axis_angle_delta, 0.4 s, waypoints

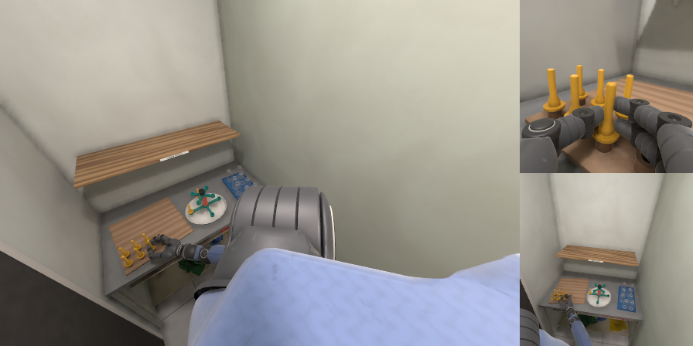R 775 -449 842, 99 2 -13, 2 -100 0, 8, tips 0 -13 176, 15 15 178, -15 20 178. Base. Head -77 38. Camera 73 -91 1760, 18 -77 -62, -97 -23 0

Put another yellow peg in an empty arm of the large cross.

position: -2.2 -3.6 3.0; rotation: 0.61 0.21 -0.76 0.7; gripper: 0.0; thumb: 0.0 1.6 -0.8; index: 0.0 -1.3 -0.5; middle: 0.0 -1.1 -0.4
base: 0.0 0.0 0.0
head: 0.8 -0.2
